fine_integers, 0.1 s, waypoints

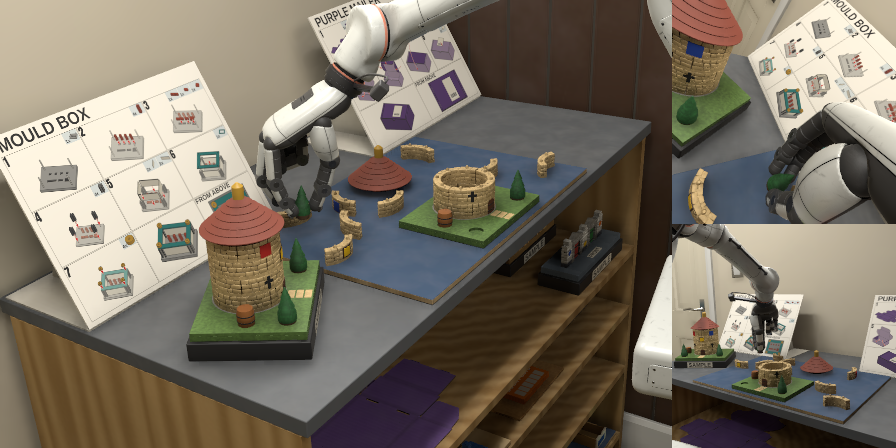R 726 80 77, 1 0 -100, 84 54 1, 17, tips 21 45 176, 34 83 178, 9 84 177, -14 58 84, -30 58 76. Base. Camera 31 1316 708, 41 -80 -43, -90 -43 -6
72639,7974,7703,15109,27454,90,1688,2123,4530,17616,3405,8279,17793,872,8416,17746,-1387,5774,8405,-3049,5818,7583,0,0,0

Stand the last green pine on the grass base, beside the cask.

69403,6772,8401,15814,27179,-8,239,2214,5428,17366,3287,7705,17604,859,8036,17607,-1391,5865,8118,-3009,5884,7379,-27,-38,1
